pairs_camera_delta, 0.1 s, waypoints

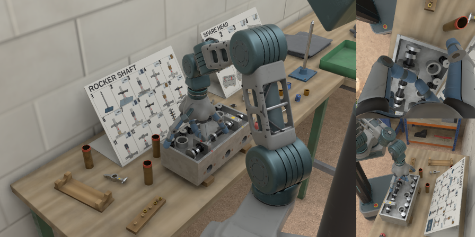R 59 61 1262, 1 82 57, -36 -53 77, 2, tips 0 -10 127, 102 0 153, 0 11 127, -102 0 154. Base. Camera 908, -1 -82 -57

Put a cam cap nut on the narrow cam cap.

position x=+0 y=+2 z=+2 rotation rx=+0.1 ry=-0.3 rz=-0.3 grip=-2 thumb thumb_x=+0 thumb_y=+1 thumb_z=-1 index index_x=+0 index_y=+0 index_z=+0 middle middle_x=+0 middle_y=-2 middle_z=-2 ring ring_x=-1 ring_y=+0 ring_z=-1 | base forward=+0 left=+0 turn_left=+0.0
